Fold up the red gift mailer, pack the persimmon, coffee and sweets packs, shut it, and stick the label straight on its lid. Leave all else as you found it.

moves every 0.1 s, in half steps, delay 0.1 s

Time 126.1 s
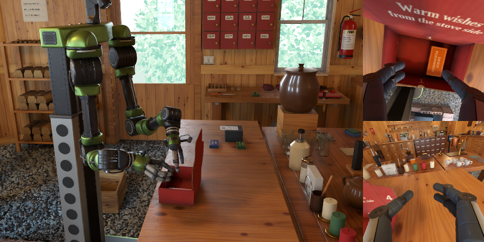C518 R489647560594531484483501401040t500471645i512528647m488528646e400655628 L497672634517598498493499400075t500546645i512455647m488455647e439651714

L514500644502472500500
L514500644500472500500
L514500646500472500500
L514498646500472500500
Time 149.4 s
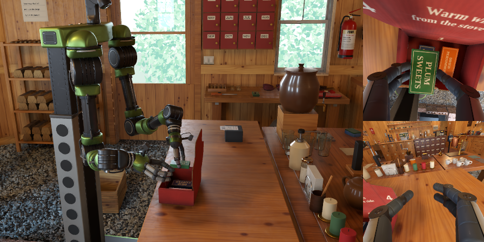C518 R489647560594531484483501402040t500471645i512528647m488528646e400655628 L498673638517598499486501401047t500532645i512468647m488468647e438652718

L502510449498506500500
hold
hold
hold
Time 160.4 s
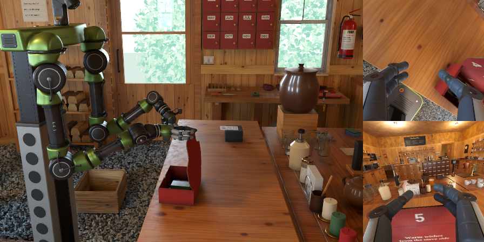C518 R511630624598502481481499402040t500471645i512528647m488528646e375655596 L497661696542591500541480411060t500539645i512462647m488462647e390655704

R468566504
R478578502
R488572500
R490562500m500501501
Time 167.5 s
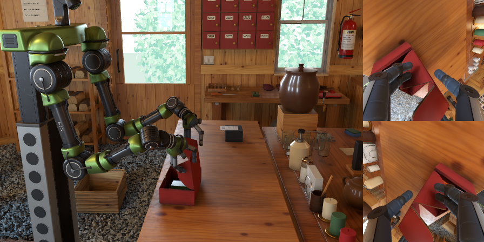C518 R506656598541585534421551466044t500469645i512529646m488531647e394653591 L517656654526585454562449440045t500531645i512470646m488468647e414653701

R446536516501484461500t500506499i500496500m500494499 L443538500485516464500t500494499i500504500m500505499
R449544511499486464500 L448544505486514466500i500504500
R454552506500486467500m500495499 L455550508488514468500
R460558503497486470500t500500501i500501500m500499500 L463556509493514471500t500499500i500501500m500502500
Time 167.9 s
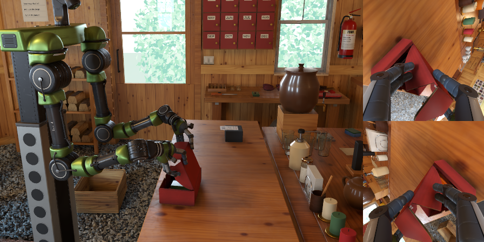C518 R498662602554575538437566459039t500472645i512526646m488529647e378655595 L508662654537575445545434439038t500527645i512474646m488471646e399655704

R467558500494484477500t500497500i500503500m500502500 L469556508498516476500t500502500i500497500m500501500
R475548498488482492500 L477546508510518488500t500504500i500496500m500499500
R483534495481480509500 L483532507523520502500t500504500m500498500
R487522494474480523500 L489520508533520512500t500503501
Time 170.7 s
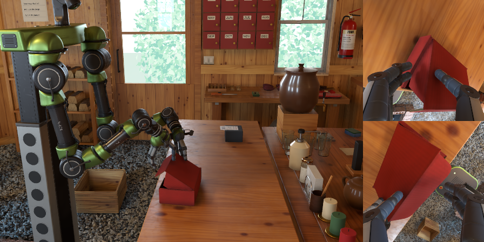C518 R480664625510599506414512450084t500449646i512550647m488549647e385654598 L503674658522590462526457414050t500534645i512467646m488467646e402655703

L563486466517526505500t500510500m500493500
R504512497500500502500 L563498458521532504500t500502500i500497500
R500504498 L560504452525536504500t500498500
L560508448525538504500
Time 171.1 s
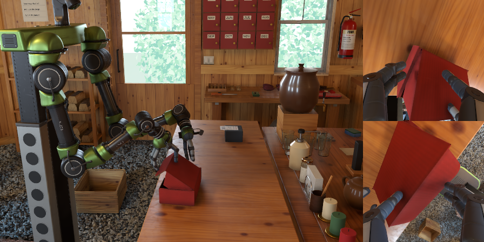C518 R483667626510599506414512450084t500448645i512550647m488549647e387654598 L513673653514594468514466407072t500546645i512457646m488458646e418652701

L558508449527538505500
Rt500501500 L553510444525538506500
L545512437525536504500
L532520421525534502500
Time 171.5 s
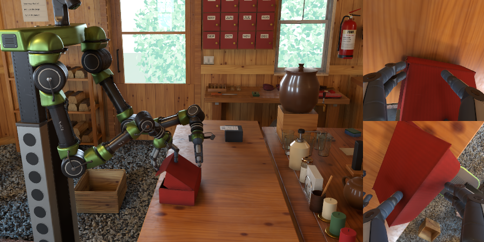C518 R483667626510599506414511450084t500449645i512550647m488549647e387654598 L522675645506598480494480402071t500545645i512457646m488457646e436644694

L513528404524530498500
L496536389524528496500
L485544383521528494500
L480552400517522495500
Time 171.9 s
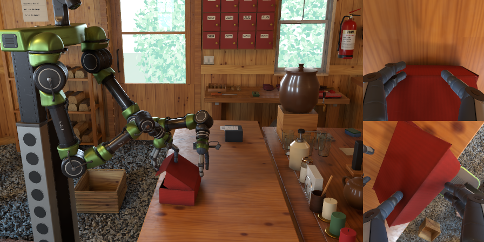C518 R483667626510599506414511450084t500449645i512550647m488549647e387654598 L525680630504600493477494403071t500545645i512457646m488457646e446636685

L480562433
L482556467
L488538488
hold
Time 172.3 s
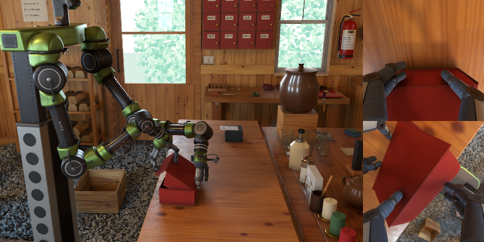C518 R483667626510599506414511450084t500448645i512550647m488549647e387654598 L522689619505600499469500405071t500545645i512457646m488457646e448633677

hold
hold
hold
R501508496506496489500t500502501
R503514493512492477500
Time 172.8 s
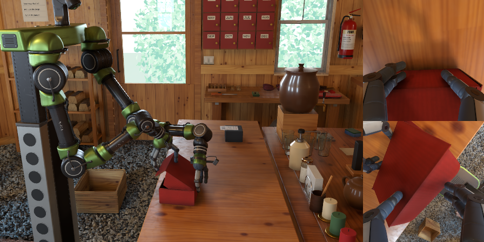C518 R482667626510599506414511450084t500448645i512550647m488549647e387654598 L522691619505600498469500405071t500545645i512457646m488457646e447633677

R504518491517490470500t500505500i500496500m500497500
R506516489517492470500t500506500i500495500m500496500
R508516488517494472500
R508516488518494474500t500506500i500494500m500496500
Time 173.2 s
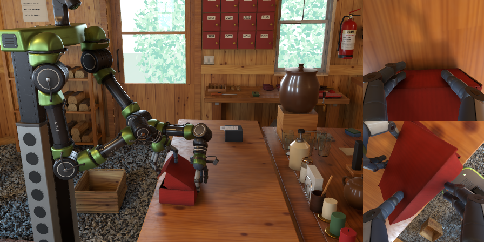C518 R484669625522597514419526448079t500451646i512549646m488547647e379655596 L522691619505600498469500405070t500545645i512457646m488457646e447633677

R508516488518494474500t500506500i500494500m500496500
R504516487516494475500i500494500m500496499 Lt500499500
R498522488514490477500t500506499i500494500m500495499
R490528492511486484500t500506499i500494500
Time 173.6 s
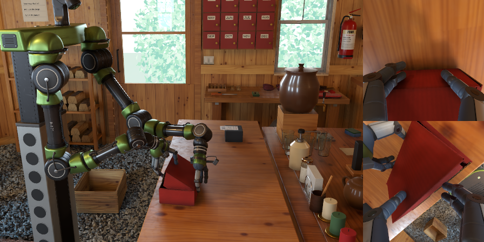C518 R485672624534591524425542448070t500457646i512545646m488543647e371655595 L522691619505600498469500405070t500544645i512457646m488457646e447633677

R489528498505482493500t500506499i500494500m500496500
R492522501496482503500t500506500i500494500m500496500
R495516505492480510500i500494500
R493514507486482515500t500504500i500495500
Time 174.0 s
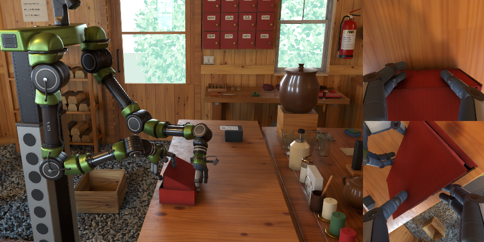C518 R484676623537588530432548444064t500459645i512542646m488538646e367655596 L522691619505600498470500405070t500544645i512457646m488457646e447633677

R489512508482486522500t500501500i500499500m500501500
R485512507476494527500t500497500i500501500m500503500
R482512503471498530500t500496500i500503500m500504500
R482514503469500532500t500495500i500504500m500505500
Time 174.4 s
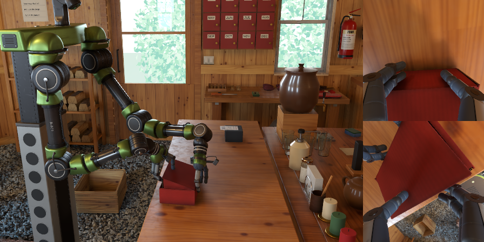C518 R483678624525593525432536436064t500460645i512543647m488538646e373655596 L522691619505600498469500405070t500544645i512457646m488457646e447633677

R484516503467502532500t500495500i500504500m500506500 Lt500501500
R489518504469502532500i500502500
R491518506469502532500
R491518506471502532500t500499500
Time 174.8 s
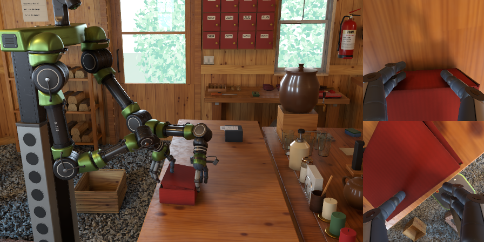C518 R480681624509599508427512432074t500453645i512546647m488544646e381655597 L522691619505600498469500405070t500544646i512457646m488457646e447633677

R492512503478502524500
R494508501
hold
hold
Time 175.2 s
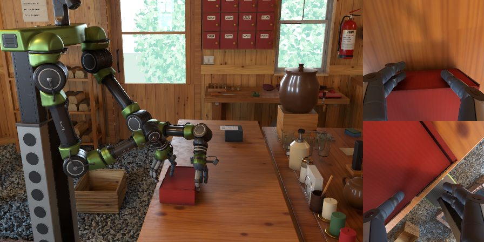C518 R479682625495600495426493433077t500452645i512546647m488545646e389654599 L522691619505600498469500405070t500544645i512457646m488457646e447633677

Rt500502501
hold
R497486494500498502500t500510501i500492500m500491501 L500474500t500492500i500509500m500508500
R497450486502496500500t500513501i500488500m500487501 L504430499t500488500i500512500m500512500
R502430469506488497500t500513500i500488500 L509394506502502498500t500488500i500512500m500512500
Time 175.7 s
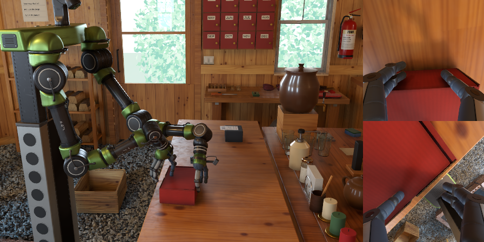C518 R479682625494600495426492433075t500453645i512545647m488543646e389654599 L522690619505600498469500405068t500543646i512458646m488458647e447633677

R505434450513476492500t500512500i500488500m500488500 L514380520505506495500t500488500i500512500m500512500
R506458432518466487500t500512500i500488500m500487500 L517400548510512488500t500491500i500508500
R508476419521460484500t500512500i500488500m500488500 L518436578514520479500t500493498i500505499m500505499
R511484415521458484500t500507500i500489500m500494500 L519470604519526472500t500497500i500502500m500503500
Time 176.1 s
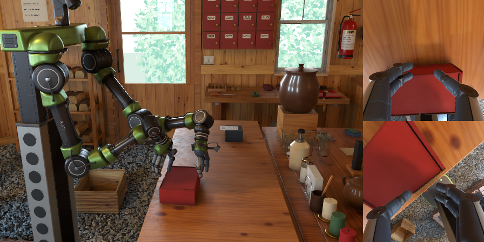C518 R480673619498600500433498425043t500469646i512531647m488528647e391653597 L524673622508600500467503406039t500528646i512473647m488473647e449632677

R510486413521458484500t500505500i500495500m500496500 L520490620523528469500t500495499i500503499m500504499
R510486413521458484500t500503499m500497499 L521498628524530467500t500486496i500511497m500511497
R510488411523458484500t500510497i500494498m500491497 L522500630524530467500t500499500i500501500m500501500
R510488411523458484500t500503499i500497499m500497499 L522502630524530465500t500492498i500507499m500507499
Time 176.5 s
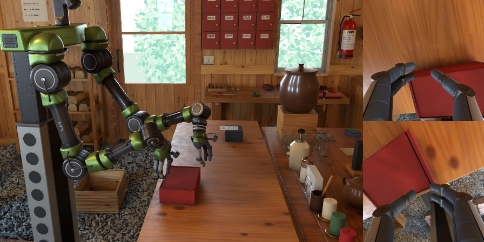C518 R482670605505599512453514413027t500477645i512522647m488521647e392653593 L529670640525596508455519413027t500521644i512477645m488478645e446636683

R512488410523458484500t500507498i500493498m500494498 L521502628524530465500t500506503i500498502m500497502
R509490425518466487500t500497502i500502501m500504501 L519502629524530465500t500504502
R506492452i500502501 L518502631524530467500
R500496478506490497500 L516502633526530467500
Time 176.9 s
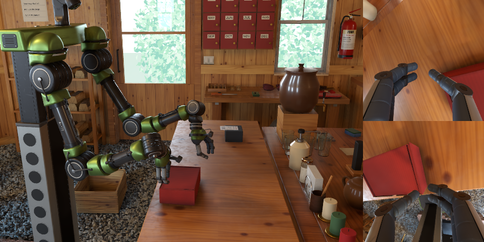C518 R484669591510596527476529407016t500483644i512517645m488516645e398651587 L533670661545588514447539425024t500521645i512480646m488480646e439642691

Rm500502501 L514502634526530467500
Rt500499500 L512502634524530465500
L510502632524530465500
L508502633524530465500
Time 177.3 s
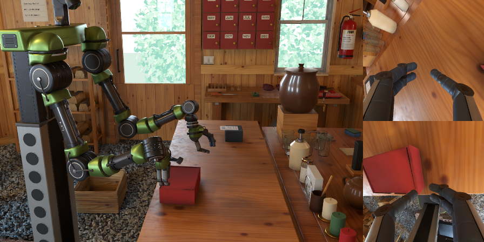C518 R485668589510595530481531407023t500479646i512519646m488520647e400651585 L536670683563576516445559441028t500523646i512479646m488478647e431647698

L506502635523530467500
L503502640521526470500
L502502642520524474500
L500502644518522476500
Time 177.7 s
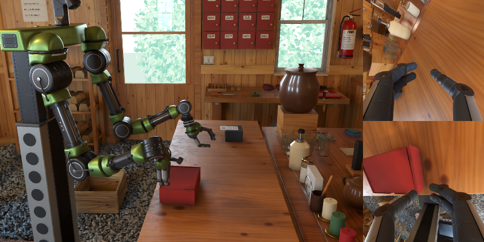C518 R485668589510595530481531407024t500479645i512519646m488520647e400651585 L538670705578561512449575458028t500523646i512479646m488478647e422651705

L496502645518520476500
L494502645516520477500
L490502646516518477500
L488502647516518477500
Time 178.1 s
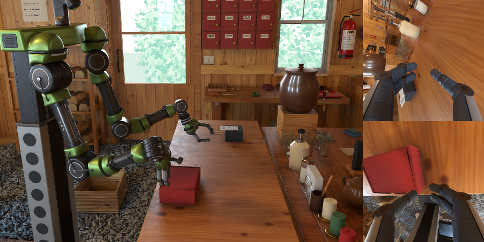C518 R485668589510595530481531407024t500479645i512519646m488520647e400651585 L539671729587549507455585472028t500523646i512479646m488478647e417652710

L486502645516518477500
L486500645516520477500
L484500645516520477500
L484500647516520477500
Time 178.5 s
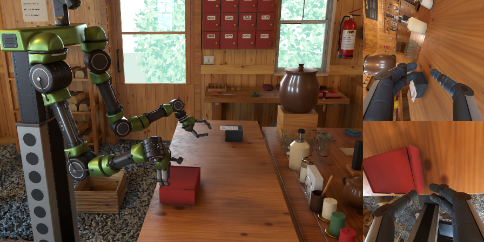C518 R485668589510595530481531407024t500479645i512519646m488520647e400651585 L537671753593537501464592483028t500523646i512479646m488478647e416651716

L484502647516518479500
L484500647516518479500
L484500645516518479500
L485500621513516481500
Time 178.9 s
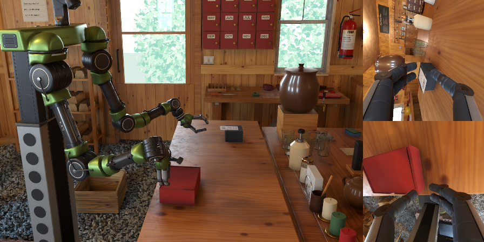C518 R485668589510595530481531407024t500479645i512519646m488520647e400651585 L536671777597525493474597495028t500523646i512479646m488478647e420649726

L490498577
L492498534505504495500
hold
hold
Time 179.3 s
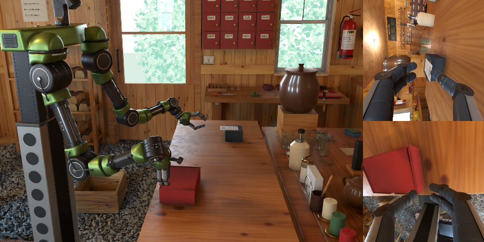C518 R485668589510595530481531407024t500479645i512519646m488520647e400651585 L534672792598518487482598502028t500523646i512479646m488478647e423645736

hold
R498498500 B501501500
R498498500 B508504505
B520509512
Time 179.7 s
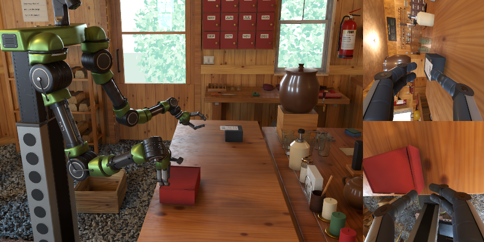C518 R485668589510595530481531407024t500479645i512519646m488520647e400651585 L534671792598518487482598503028t500523646i512479646m488478647e423645736

L502500500 B531513520
B535513523
B527508519
B511503506
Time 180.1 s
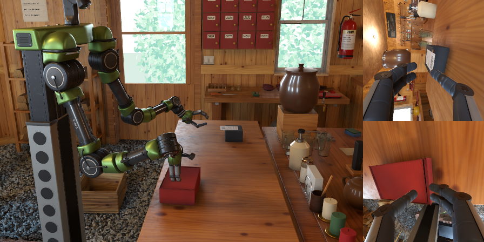C518 R500668599508595530485531406024t500479645i512520646m488520647e415651590 L539672805598518492482598501028t500523646i512479646m488478647e430645741

hold
hold
hold
hold
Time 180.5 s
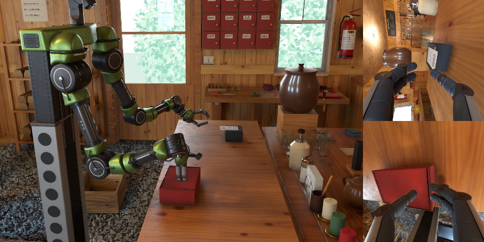C518 R502668598508595531486532406024t500479645i512520646m488520647e418651591 L539670804598518493483598502028t500523646i512479646m488478647e432645742

hold
R506502497500500500500 L506502497500500500500
hold
hold
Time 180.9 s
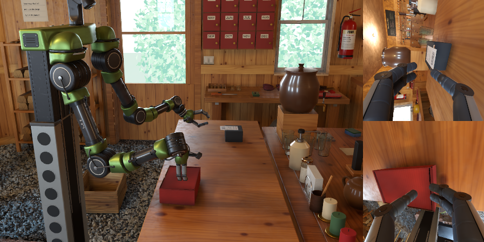C518 R503668600508595530486531406024t500479645i512520646m488520647e418651591 L541672806598518493482598502028t500523646i512479646m488478647e433644743

hold
hold
hold
hold
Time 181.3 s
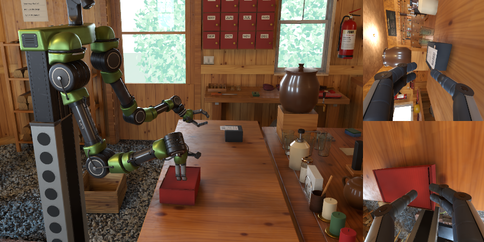C518 R502668599508595530486531406024t500479645i512520646m488520647e418651591 L540671805598518493483598502028t500523646i512479646m488478647e432645743

L518528498t500499500
L536554498t500496498i500503499m500503499
L556574497t500496500i500503500m500503500
L570574497t500495500i500504500m500505500
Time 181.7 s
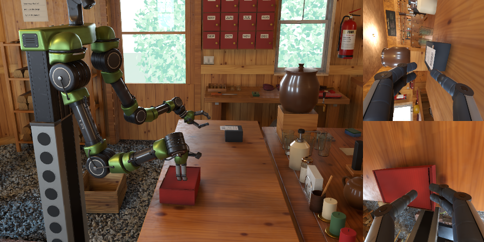C518 R502668599508595530486531406024t500479645i512520646m488520647e418651591 L542675806598518493483598502026t500522645i512479646m488478646e434644744

L582554494t500497501i500504501
L586530493t500496500i500504500m500504500
L576510493t500499500i500501500m500501500
L560502493t500495498i500504499m500504499
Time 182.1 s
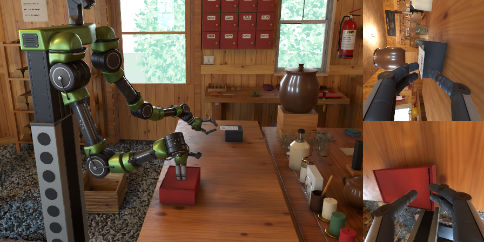C518 R503668600508595530486531406024t500479645i512520646m488520647e418651591 L555685805598517493483599501017t500517645i512483647m488483646e444637749

L536498496t500499500i500501500m500501500
Lt500495499i500504499m500504499
Lt500493497i500506498m500506498
Lt500501500i500501500m500500501
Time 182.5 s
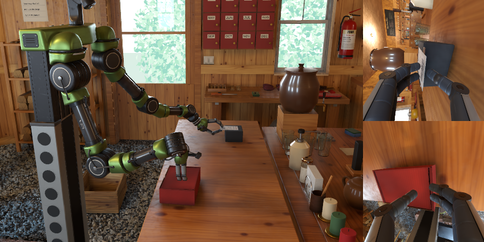C518 R502668600508595530486531406024t500479645i512520646m488520647e418651591 L563686805598517493483598501012t500514645i512486646m488485646e451631752

Lt500499500i500502500m500502500
Lt500503502i500498501m500499501
Lt500499500i500501500m500501499
Lt500500502i500501501m500502501
Lt500499500i500501500m500501500
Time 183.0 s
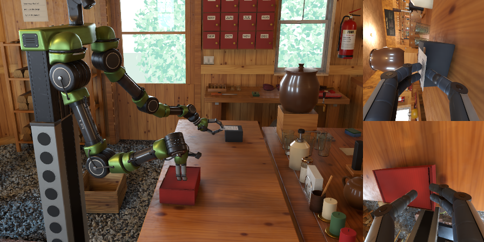C518 R502668600508595530486531406024t500479645i512520646m488520647e418651591 L563686805598518493482598502006t500512645i512489646m488489646e451631752

Lt500495498i500504499m500504499
Lt500499500i500501500m500501500
Lt500496499i500503499m500503499
Lt500502501i500499501m500499501
Lt500497499i500503499m500503499
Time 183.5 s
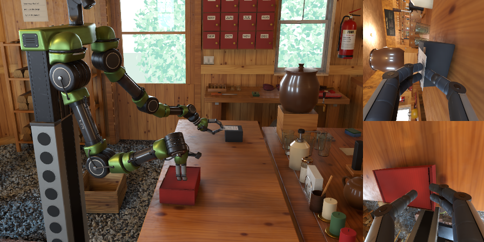C518 R502668600508595530486531406024t500479645i512520646m488520647e418651591 L563686805598518493482598502001t500509644i512491646m488491646e451631752

Lt500502501i500499501m500499501
Lt500502501
hold
hold
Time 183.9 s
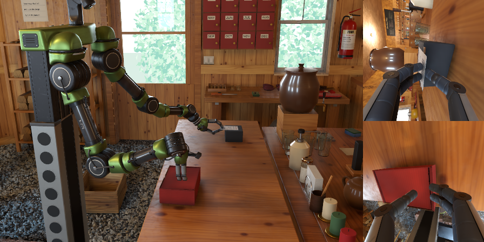C518 R502668600508595530486531406024t500479645i512520646m488520647e418651591 L563686805598518493482598501003t500510645i512491646m488490646e451631752

hold
hold
L498496498
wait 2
L496478499
L492460499
L490438499
L486424498
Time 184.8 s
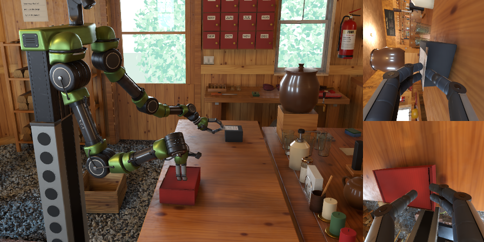C518 R502668600508595530486531406024t500479645i512520646m488520647e418651591 L563684805598518493482598502004t500511645i512490647m488490647e450632752

L484410498
L484404498
L486426498
L492456499
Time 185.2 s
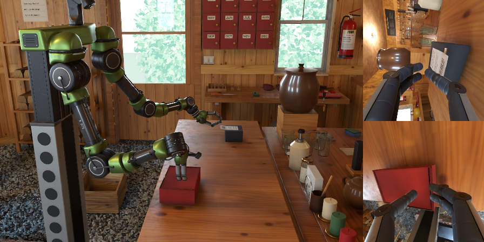C518 R502668600508595530486531406024t500479645i512520646m488520647e418651591 L561671805598518493482598502004t500511645i512490647m488490647e446636749

hold
hold
hold
hold
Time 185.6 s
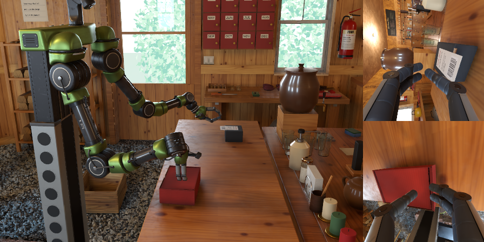C518 R502668600508595530486531406024t500479645i512520646m488520647e418651591 L560665805598518493482598502004t500511645i512490647m488490647e446636749

L478536499t500508500i500492500m500492500
L464576500t500504500i500495500m500495500
L472608499t500505500i500494500m500494500
L498608498t500499500i500501500m500500501
L528578497t500499500i500501500m500501500
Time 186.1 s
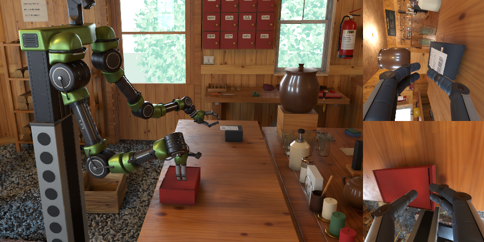C518 R502668600508595530486531406024t500479645i512520646m488520647e418651591 L557675805598518493482598501014t500516645i512485647m488485647e444638748

L546542494t500499500
L540512495
hold
hold
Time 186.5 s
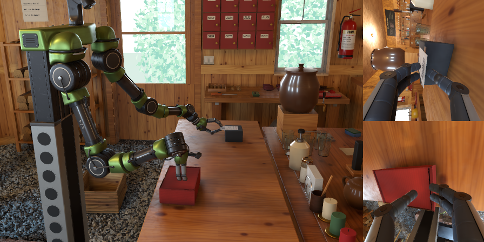C518 R503668600508595530486531406024t500479645i512520646m488520647e418651591 L562685805598517493483599501012t500515645i512486647m488486647e450632752

Lt500496500i500504500m500504500
Li500505500m500505500
Lt500495500i500505500m500505500
Lt500495500i500505500m500505500
